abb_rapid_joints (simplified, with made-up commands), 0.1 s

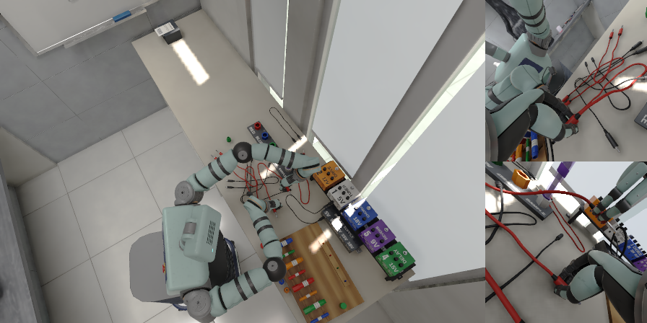R joints 116 15 -85 93 88 -100 132, 494 151 13, 0 1 -100, 99 11 0, 9, tips 13 29 104, 18 50 105, 4 51 105. L joints 130 49 -120 60 -79 137 -14, 568 207 121, 0 0 -100, 98 20 0, 9, tips 12 -28 105, 18 -49 105, 3 -49 105. Torso joints 110. Base. Camera 384 -283 1509, 0 43 -90, 98 -18 -8
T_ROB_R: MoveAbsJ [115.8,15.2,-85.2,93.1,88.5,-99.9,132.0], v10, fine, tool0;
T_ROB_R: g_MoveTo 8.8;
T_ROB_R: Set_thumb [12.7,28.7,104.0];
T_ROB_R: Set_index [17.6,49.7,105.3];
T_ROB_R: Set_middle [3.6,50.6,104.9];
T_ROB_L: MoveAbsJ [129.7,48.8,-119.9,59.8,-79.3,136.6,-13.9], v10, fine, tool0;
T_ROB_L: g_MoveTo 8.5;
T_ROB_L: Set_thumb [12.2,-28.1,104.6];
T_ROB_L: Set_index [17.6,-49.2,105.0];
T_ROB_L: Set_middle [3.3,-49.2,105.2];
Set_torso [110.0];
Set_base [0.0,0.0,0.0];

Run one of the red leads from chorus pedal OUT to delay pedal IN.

T_ROB_R: MoveAbsJ [118.6,15.6,-85.6,94.5,93.7,-103.5,138.0], v150, fine, tool0;
T_ROB_R: g_MoveTo 0.0;
T_ROB_R: Set_thumb [14.8,44.8,98.1];
T_ROB_R: Set_index [16.9,38.6,101.3];
T_ROB_R: Set_middle [4.1,46.0,103.3];
T_ROB_L: MoveAbsJ [125.9,47.0,-117.1,59.9,-76.9,131.0,-8.3], v200, fine, tool0;
T_ROB_L: g_MoveTo 0.0;
T_ROB_L: Set_thumb [12.9,-46.1,98.4];
T_ROB_L: Set_index [16.7,-38.2,101.0];
T_ROB_L: Set_middle [4.1,-43.2,102.7];
